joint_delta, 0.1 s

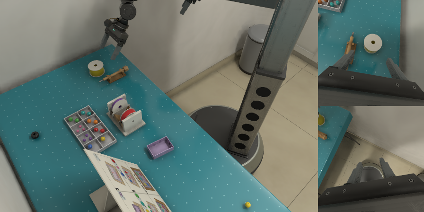R joints 86 -15 -144 137 -79 -55 63, 334 -125 979, 42 6 -91, 15 -99 0, 50. L joints 69 -8 -127 44 -70 -25 32, 601 175 872, 33 51 -80, 84 -55 0, 94. Torso joints 918. Base. Camera 24 1030 1692, 23 -59 -77, -94 -35 0

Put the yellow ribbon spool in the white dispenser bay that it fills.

R500500500500500500500500 L472494488478498411476500 B500500500
